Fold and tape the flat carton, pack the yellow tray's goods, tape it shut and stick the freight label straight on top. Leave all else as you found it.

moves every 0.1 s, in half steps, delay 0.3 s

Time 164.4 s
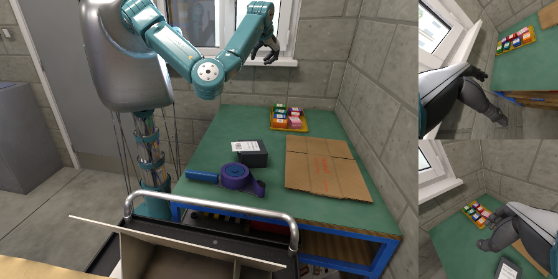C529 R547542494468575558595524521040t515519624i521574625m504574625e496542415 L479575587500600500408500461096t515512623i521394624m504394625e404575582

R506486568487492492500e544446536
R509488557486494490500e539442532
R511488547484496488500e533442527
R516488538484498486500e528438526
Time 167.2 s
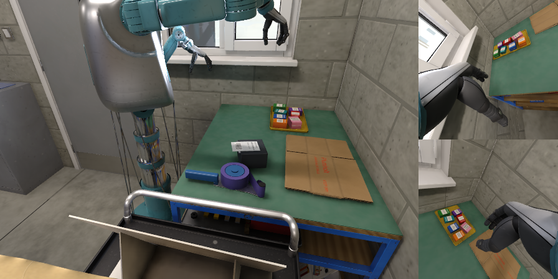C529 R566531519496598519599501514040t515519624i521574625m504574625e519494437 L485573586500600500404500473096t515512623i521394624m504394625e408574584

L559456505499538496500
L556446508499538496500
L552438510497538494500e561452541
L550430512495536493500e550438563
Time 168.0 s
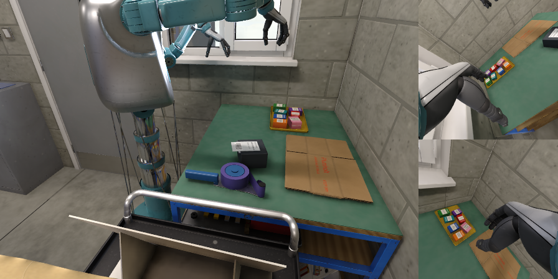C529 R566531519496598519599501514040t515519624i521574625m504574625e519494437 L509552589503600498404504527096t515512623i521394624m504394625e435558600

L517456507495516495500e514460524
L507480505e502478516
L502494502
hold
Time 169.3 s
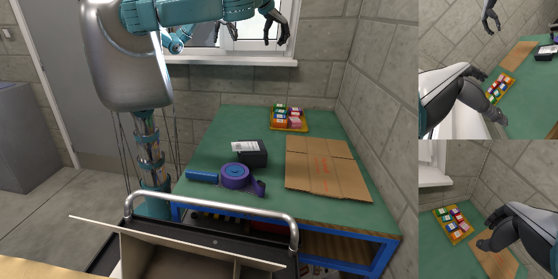C529 R566531514497598519599501511040t515519624i521574625m504574625e517494435 L519535589508599491414512550096t515512623i521394624m504394625e445540612

B499500438
B500500446
B500500459
B500500476
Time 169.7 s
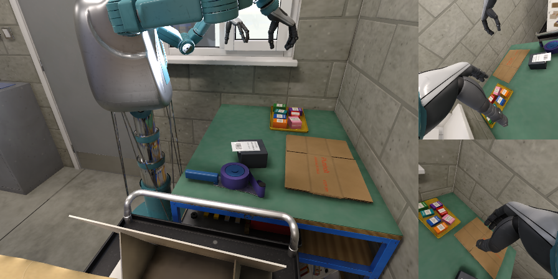C529 R565531486500598519600501493040t515519624i521574625m504574625e504494418 L532535568507599490424511565096t515512623i521394624m504394625e463540605

hold
hold
L499500503
hold
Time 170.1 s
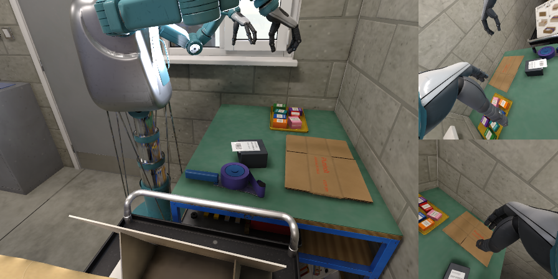C529 R562531470502598519598501482040t515519624i521574625m504574625e492494408 L538535555506599490432511572096t515512623i521394624m504394625e475540598

hold
hold
hold
hold
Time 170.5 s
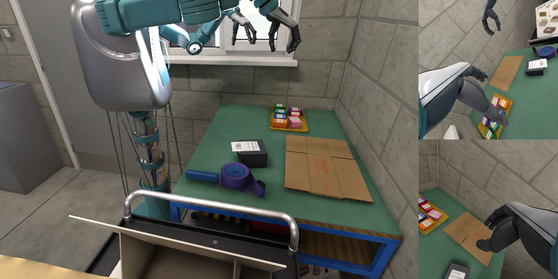C529 R562531471502598519598501483040t515519624i521574625m504574625e492494408 L538535556506599489432512572096t515512623i521394624m504394625e475540598

R500504500 L500504500
R500510500e503524501 L500510500e500508504
R500520500e505542502 L500520500e500516509
R500528500e505550502 L502528499e503524510
R502534499e505554502 L502534499e502532508
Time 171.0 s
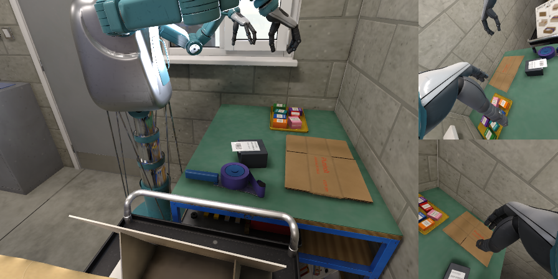C529 R562531471502598519598501483040t515519624i521574625m504574625e492494408 L538535556506599489432512572096t515512623i521394624m504394625e475541598

R502544499e505562502 L500542500e500540509
R500550500e507566501 L500550500e498544510
R500554500e507566501 L500554500e497548508
R500548500e507558501 L500548500e501544506
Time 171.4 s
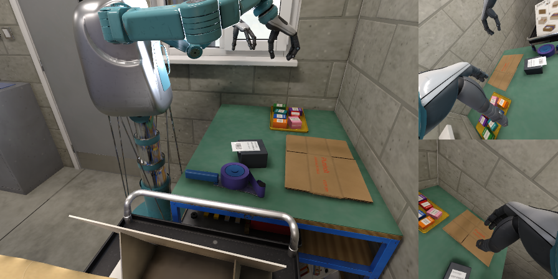C529 R562538471502598519598501483040t515519624i521574625m504574625e493504408 L538542556506599490432511572096t515512623i521394624m504394625e475546600

R500544500e507554501 L500542500e503542505
R500540500e507552501 L500540500e505540506
R500546500e507556501 L500546500e504544507
R502544499e507554501 L500544500e505544506
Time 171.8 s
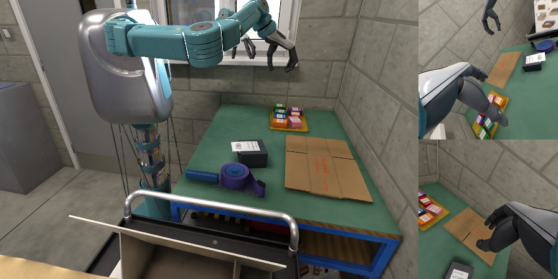C529 R562549471502598519598501483040t515519624i521574625m504574625e494518408 L538553556506599490432512572096t515512623i521394624m504394625e474555602

R502544499e507554501 L500544500e505544506
R500544500e507556501 L500544500e505544506
R500548500e507558501 L500546500e505546506
R500544500e510554502 L501544502e507544505
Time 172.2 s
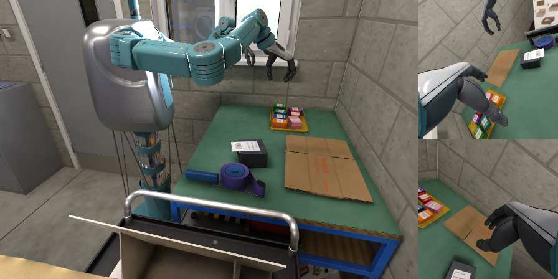C529 R562558471502598519598501483040t515519624i521574625m504574625e495530408 L538562556506599490432511572096t515512623i521394624m504394625e475565603

R501546502e510554502 L503544501e505544506
R501542502501500502500e510552502 L500542500e505542506
R500542500e509550500 L500540500e507542505
R500542500e509552500 L500544500e507544505
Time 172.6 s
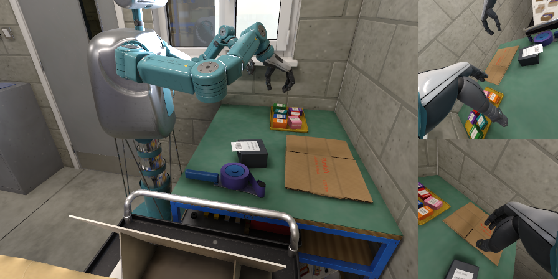C529 R562567471502598519598501483040t515519624i521574625m504574625e497542408 L538572556506599490432511572096t515512623i521394624m504394625e476574605

R500546500e509556500 L500546500499500503500e505546506
R500544500e509554500 L500544500e506544508
R500542500e509552500 L500542500500500500500e506542508
R500540500e511550499 L500540500e506542508
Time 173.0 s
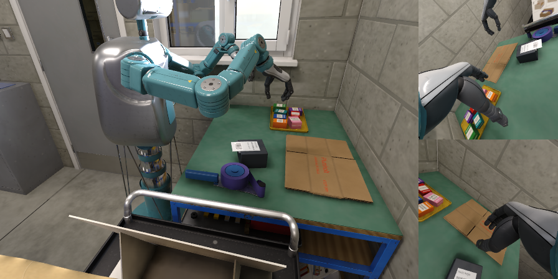C529 R562577471501598520598502483040t515519624i521574625m504574625e499553408 L538581556506599490432511572096t515512623i521394624m504394625e477584606

R500540500e512552501 L500540500e508542507
R500544500e512554501 L500542500e508544507
R500546500e512556501 L500546500e506544508
R500542500e512554501 L500542500e509542509
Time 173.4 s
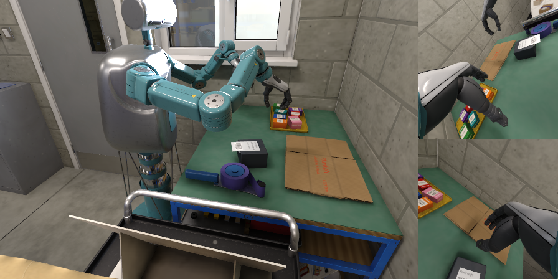C529 R562586471501598520598502483040t515519624i521574625m504574625e501564407 L538589556505599489431511572096t515512623i521394624m504394625e478593608

R500540500e513554503 L500540500e509542509
R500540500e513554503 L500540500e509542509
R500542500e513556503 L500542500e507542510
R498540501e513556504 L500540500e508540512
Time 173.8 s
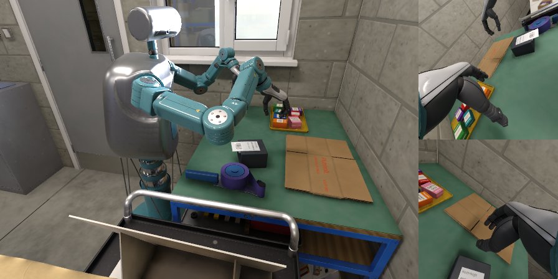C529 R562595471501598520598502483040t515519624i521574625m504574625e503576407 L538598556505599489432511572096t515512623i521394624m504394625e480602609

R498532501e515554503 L498534501e511536512
R500524500499500498500e516546505 L498524501e513528512
R500514500e510534506 L499516498e509516509
Re505520506 L499506498e502504508
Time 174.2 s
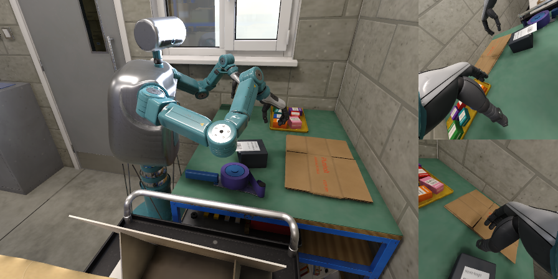C529 R562603471501598520598502483040t515519624i521574625m504574625e506587408 L538607556505599489431511572096t515512623i521394624m504394625e482611611

R497502499
hold
L500502500500500500500
hold
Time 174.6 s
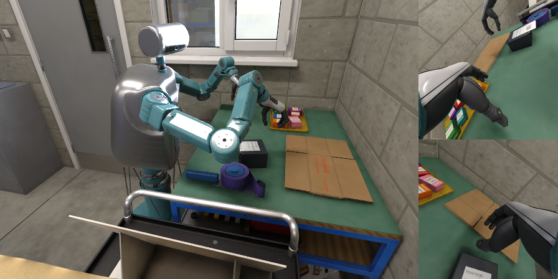C529 R562605471502598519598501483040t515519624i521574625m504574625e508595409 L538609556505599489432511572096t515512623i521394624m504394625e484615614

hold
Lt509495502i500496498m500499500
Lt540471500i501488494m500489498
Lt558440485i504472483m500473493
Lt547416465i505465474m500465486
Lt506413453i505471476m500470483
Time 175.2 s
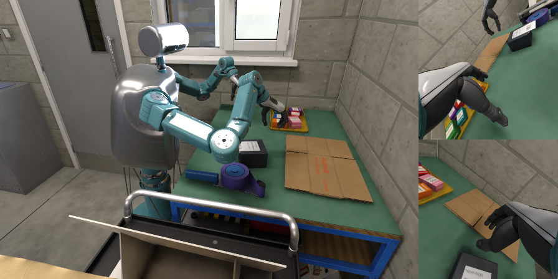C529 R562606471502598519598501483040t515519624i521574625m504574625e508595409 L538609556505599489432511572096t517511623i521394624m504394625e483615614

Lt482439464i502486486m500484489
Li501495494m500490490
Lt488490495i500499498m500494493
Lt494497499
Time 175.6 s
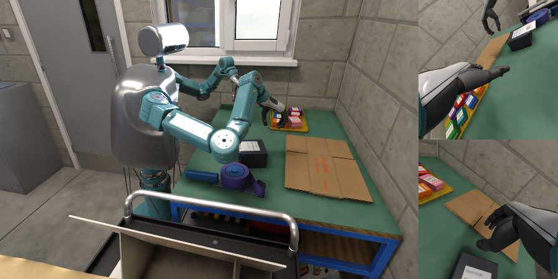C529 R562606471502598519598501483040t515519624i521574625m504574625e508595409 L538609556505599489432511572053t579428593i526362604m504358613e483615614

Rt500498501i500503501m500498499 Lt497499500
Rt500491502i499512502m501486492 Lt499499499
Rt500480501i497522501m501472474
Rt500474498i495525498m502473462
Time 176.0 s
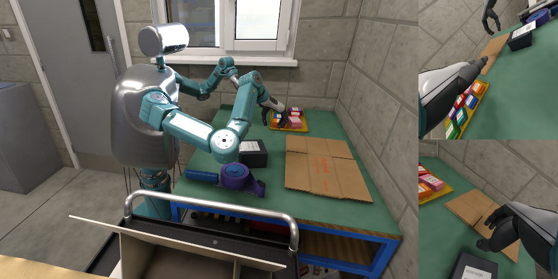C529 R562606471502598519598501483040t515519624i521574625m504574625e508595409 L538609556505599489432511572030t557397575i527357597m504347602e483615614

Rt500478497i495519496m501486464
Ri498510497m501496478
Ri499503499m501498491
Rm500499494
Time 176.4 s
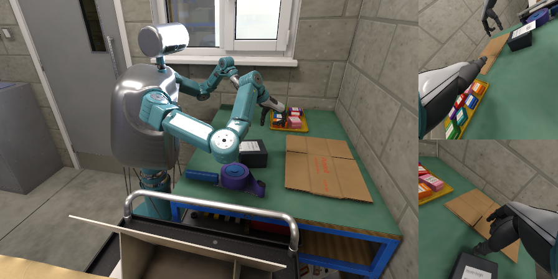C529 R562606471502598519598501483056t515501626i518596627m505548600e508595409 L538609556505599489432511572030t556396575i527357597m504347602e483615614

Rt500505501i499499500
R506502499t500510501i499493501 L506504495
R513508495t500513501i500489501 L513510486497502499500
R528516488500502500500t500513500i500486501 L527518468495504498500
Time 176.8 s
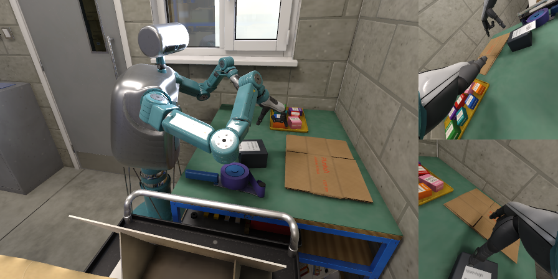C529 R562606471502598519598501483071t515488623i516605624m506543577e508595409 L538609556505599489432511572030t556396575i527357597m504347602e483615614

R541522484500504500500t500512500i500487500 L539526453493504499500
R551528481500504500500t500507500i500493500 L547534442493504499500
R554530479499504498500t500513500i500488500m500500498 L549538437493506499500
R556530478499504498500t500504500i500497500m500501500 L546540432493506499500
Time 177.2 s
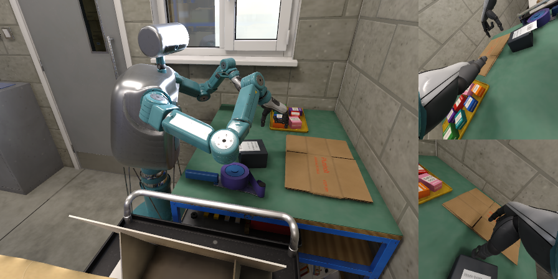C529 R565607470502598519598501482051t515502624i515593625m506543575e508596409 L541611552506599487433513573030t556396575i527357597m504347602e485616611

R558532477499504498500t500508500i500492500m500500499 L545540430493506499500
R558532477499504498500t500498500i500501500m500500501 L540542428495506498500
R556532478499504498500 L534542426496506497500
R556530478499506498500 L529544425498508496500
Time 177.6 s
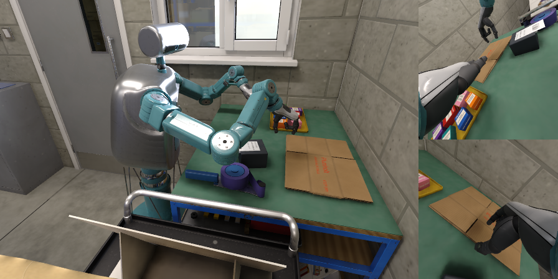C529 R576613465502598519598501479033t515514625i515581625m506544573e508597410 L551619539505598482435516575030t556396575i527357597m504347602e490619602

R555530476 L526546424500508496500
R556530478499504498500 L520546420502508495500
R556530478499504498500 L515544420502508495500e518494460
R556530478499504498500 L511544420504510495500e516490461
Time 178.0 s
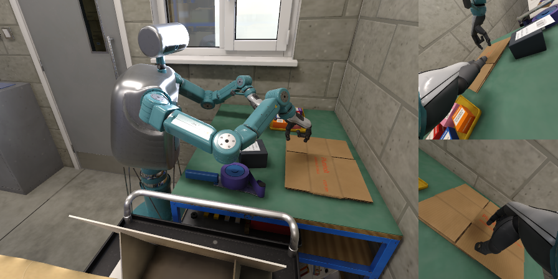C529 R588620460503598518597501476035t515512625i515581625m506543574e510598414 L558628524504598480440519577030t556396575i527357597m504347602e494621590

R556530478499506498500 L506544420504510495500
R556530478 L502542420504510494500
R553528480499504498500 L499538424504510494500
R542522485499504498500 L499530440504508495500
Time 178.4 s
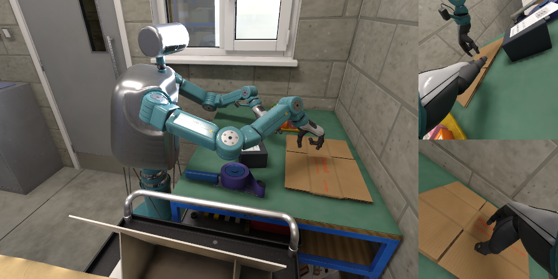C529 R600626456504598517596501474035t515512625i515581625m506543574e512598419 L562638507506598481445519582030t556396575i527357597m504347602e497620580

R529514490 L500520460503504496500
R515506494 L499512480501502497500
L500504491
hold
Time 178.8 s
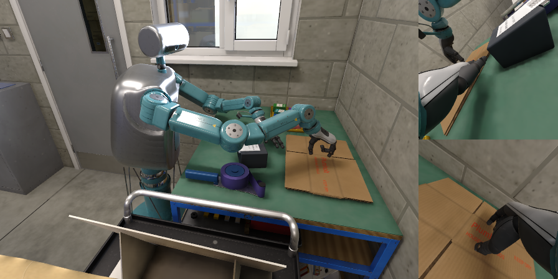C529 R611632451504598517596501471035t515512625i515581625m506543574e516595428 L562646492508598484452517586030t556396575i527357597m504347602e499620568

L500500500
hold
R500506500 L501506502500502500500
R500516500 L502512504500504500500
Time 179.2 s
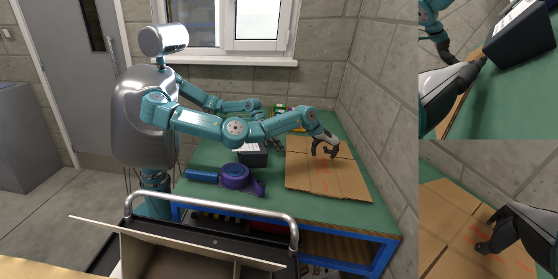C529 R613633451505598517595500470035t515512625i515581625m506543574e517594430 L562647489509598485453518586030t556396575i527357597m504347602e499620566

R498526501 L505520504500506500500
R498532501 L507526505500508500500
R498528501 L509524504500508500500
R500518500 L512516501
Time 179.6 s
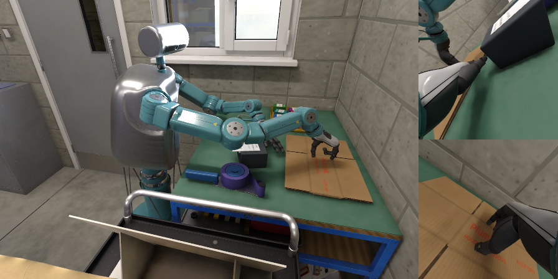C529 R613635451505598517595500470035t515512625i515581625m506543574e517595430 L562649489509598485455518587030t556396575i527357597m504347602e498620566

R498512501 L513508498500502500500
L513504495e511486495
L512500496e512484501
L508496498m500501502e510486506
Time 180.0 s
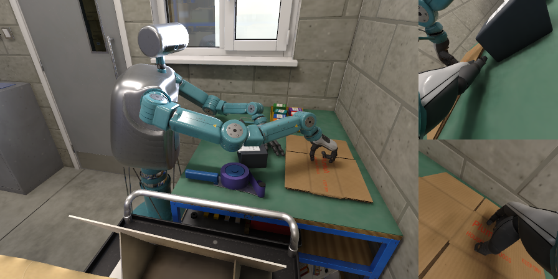C529 R612639451505598517595500470036t515512624i515581625m506543574e516597430 L564653490508598484458518589030t556396575i527357597m504347602e499620565

L506490499
L504486500
L504482500m497497497
Rt500499500 L506478499
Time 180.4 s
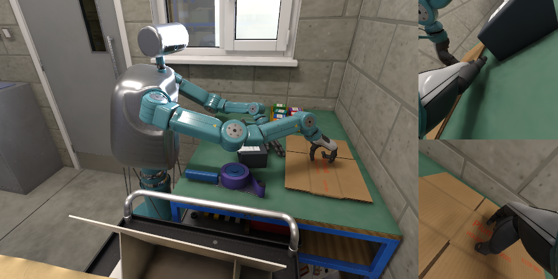C529 R612639451505598517595500470035t515512624i515582625m506543574e516597430 L566653489508598484459518589029t556396575i527357597m506349604e501617565

L508474498m496497496
L507472496m495497496e511480503
L509472495e512476505
L512472496m495493492e513476503
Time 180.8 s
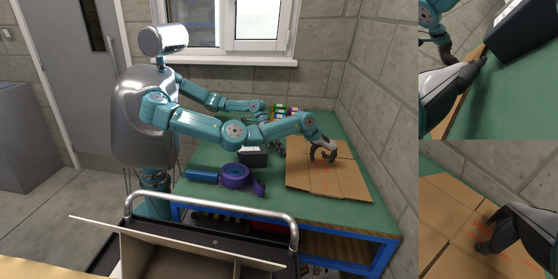C529 R612639451505598517595500470035t515512624i515582625m506543574e516597430 L566649489507599485459517590028t556396575i527357597m507350606e502615565

L515472494m494492491e511476499
Rt500498501 L517472494m494491490e512474496
L519478493m494490489e511474495
Rt499495501 L521484492m494489488e511476490
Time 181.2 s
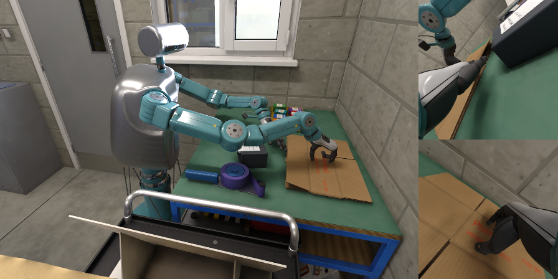C529 R612639451505598517595500470034t516513624i515582625m506543574e516597430 L568644489507599485459516590026t556396575i527357597m506353608e504611566

R500512500t499495500 L517502494m499497496e506486490
Rt499494500 L512516496m503502503e504494494
L505528502m504504505
Rt499494500 L501536502e498504505
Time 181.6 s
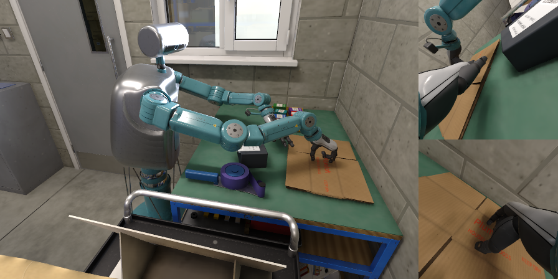C529 R612639451505598517595500470033t516514625i515582625m506543574e516597430 L571640487508598484459517589032t556396575i527357597m500342597e506605564

L496540502e498502510
Rt498493500 L497538504e497506508
L496536502e495510503
L496530502e496508502
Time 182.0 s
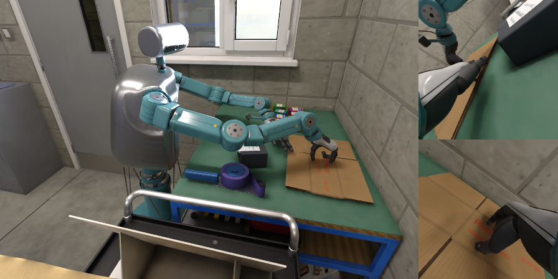C529 R613639451505598517595500470034t516513625i515582625m506543574e516597430 L572646487508598484459517589030t556396575i527357597m504346602e506605564

L498522501e498504501
Rt498493500 Lm500504504
Lm500504505
Rt499492499 L497508499
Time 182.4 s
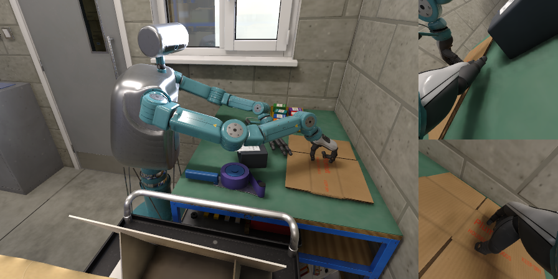C529 R612639451505598517595500470035t515513625i515582625m506543574e516597430 L571652488509598483459519589032t556396575i527357597m504343597e506607565

hold
Lm501506507
Lm501506508
Rt500506501i500495500m500500499 L500498500m501507508
